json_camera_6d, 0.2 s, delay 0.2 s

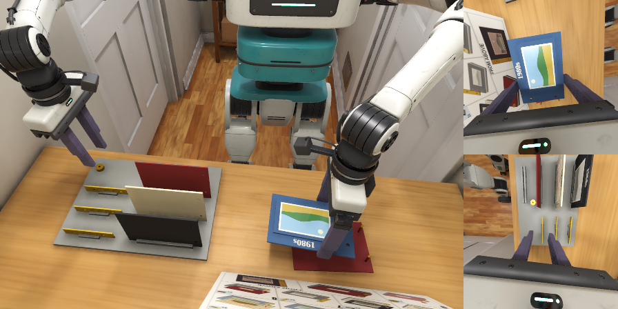R -302 -5 693, 9 61 79, -25 78 -58, 40. L 188 141 646, -4 69 72, 18 -71 68, 119. Base. Camera 686, -2 -65 -76
{"right": {"position": [-0.302, -0.005, 0.693], "rotation": [0.964, 0.148, -0.222, -0.252, 0.778, -0.575], "gripper": 0.040}, "left": {"position": [0.188, 0.141, 0.646], "rotation": [-0.983, -0.159, 0.093, 0.179, -0.708, 0.683], "gripper": 0.119}, "base": [0.000, 0.000, 0.000]}

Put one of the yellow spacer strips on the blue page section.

{"right": {"position": [-0.317, 0.038, 0.746], "rotation": [0.993, 0.072, -0.090, -0.114, 0.754, -0.646], "gripper": 0.040}, "left": {"position": [0.215, 0.165, 0.672], "rotation": [-0.999, -0.015, 0.046, 0.041, -0.757, 0.652], "gripper": 0.111}, "base": [0.000, 0.000, 0.000]}
